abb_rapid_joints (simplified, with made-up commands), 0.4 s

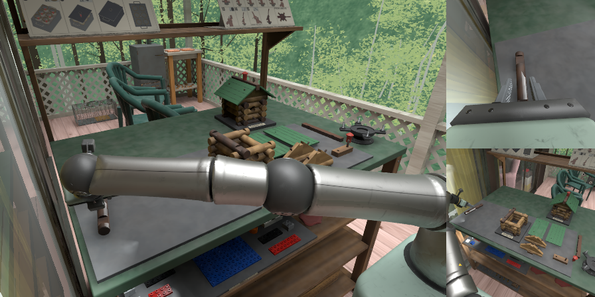R joints -64 76 -47 24 4 65 68, 611 578 74, 70 -13 -70, -18 -98 0, 37. Torso joints 473. Camera -55 643 504, 75 -50 -44, -55 -83 0
MoveAbsJ [-64.2,76.5,-46.6,24.3,3.7,64.9,68.2], v10, fine, tool0;
g_MoveTo 37.0;
Set_torso [473.4];

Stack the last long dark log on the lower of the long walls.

MoveAbsJ [-65.2,77.4,-46.3,27.7,3.7,61.5,69.5], v80, fine, tool0;
